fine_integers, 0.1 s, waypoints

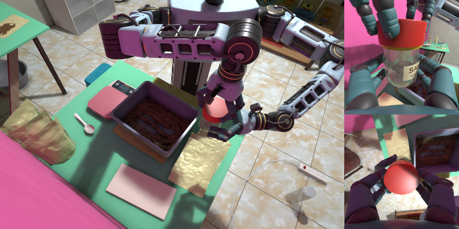R 456 -59 363, 0 0 -100, -72 -69 0, 58, tips 19 -37 130, 19 38 131, -19 36 131, -19 -36 131. L 456 -58 288, -8 -100 0, -100 8 0, 56, tips 18 36 131, 19 -37 131, -19 -38 131, -19 37 131. Base. Camera 772 -241 828, -54 10 -84, 10 99 5
45616,-5874,36285,-28853,12377,-5,5781,1918,-3651,13034,1857,3750,13110,-1857,3632,13098,-1857,-3566,13083,45589,-5773,28839,11539,-12404,11517,5633,1821,3563,13084,1857,-3690,13097,-1857,-3832,13084,-1857,3723,13107,0,0,0

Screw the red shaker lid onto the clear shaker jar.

45607,-5909,34691,-28643,12883,7,4259,1828,-986,12347,1957,-650,11510,-1757,-663,11498,-1757,536,11583,45562,-5819,28862,11532,-12406,11522,4161,1825,573,12201,1857,954,11246,-1857,873,11281,-1857,-892,11230,8,16,2
